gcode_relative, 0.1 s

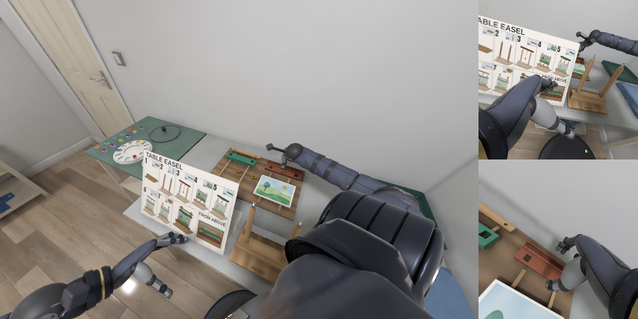R 430 -598 867, 10 -4 -99, 51 -86 9, 70, tips 15 4 124, 24 89 126, 7 89 125, -10 40 66, -21 39 60. L 302 9 977, -52 -57 -64, -74 67 0, 96, tips 15 12 123, 21 -106 124, 4 -106 125, -13 -107 122, -28 -104 102. Base. Head -38 44. Camera 115 -51 1462, 56 -45 -70, -62 -78 0

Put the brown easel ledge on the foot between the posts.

T1 G91 G1 X0.9 Y-2.3 Z-6.9 A-1.8 B0.2 C-1.2 S70.0
